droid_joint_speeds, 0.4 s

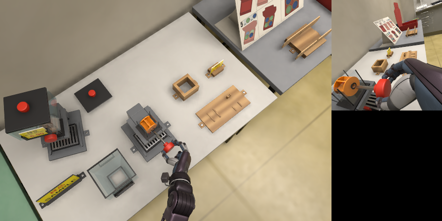R joints 27 11 99 104 -3 -49 43, 163 -675 928, 59 -61 -52, -74 -68 -4, 34, tips 11 17 104, 21 63 105, 5 64 105, -9 35 50, -18 34 45. Torso joints 716. Base. Camera 163 -469 1791, 2 -37 -93, -100 -4 -1

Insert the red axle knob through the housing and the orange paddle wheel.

[0.06, 0.07, -0.03, -0.12, -0.08, 0.07, 0.02, 0.76, 0.000, 0.000, 0.000, 0.000, 0.000, 0.000, 0.000, 0.000, 0.000, 0.000, 0.000, 0.000, 0.000, 0.000, 0.000, 0.000, 0.000, 0.000, 0.000]
